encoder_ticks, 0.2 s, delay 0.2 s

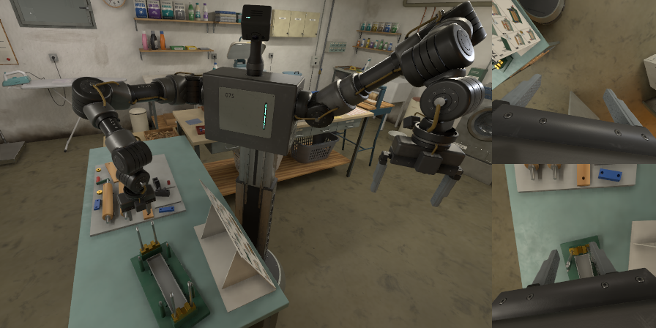R joints 98 25 -124 105 -74 5 110, 457 -275 1039, -15 -24 -96, -84 54 0, 54. L joints -17 136 18 105 -72 40 126, 427 488 1356, 0 0 -100, 0 100 0, 110. Torso joints 917. Base. Camera 946 292 1668, -81 -28 -52, -35 94 5
3165,2327,633,3244,1209,2108,3301,54,1859,3591,2256,3242,1229,2506,3481,110,917,0,0,2048

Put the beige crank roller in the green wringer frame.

3156,2551,572,3347,1273,1980,3213,54,1859,3591,2255,3240,1228,2507,3479,110,916,0,0,2048
